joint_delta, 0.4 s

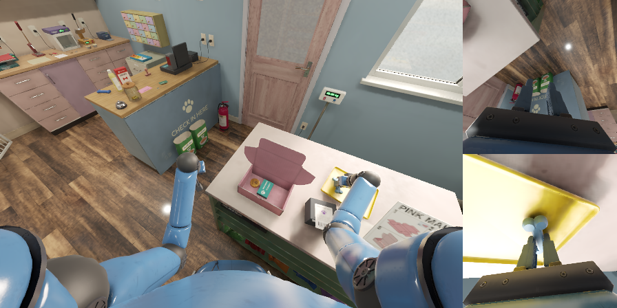R joints 45 27 68 13 -75 -33, 535 -601 884, 40 -9 -91, 22 97 0, 17. L joints -10 9 121 -9 -106 17, 526 170 1021, 41 8 -91, -19 98 -1, 30. Torso joints 737. Base. Head 0 50. Camera 107 0 1658, 64 0 -77, 0 -100 0

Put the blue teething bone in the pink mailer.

R491458659487391547495 L501499501501500499500 B500500500 E500500
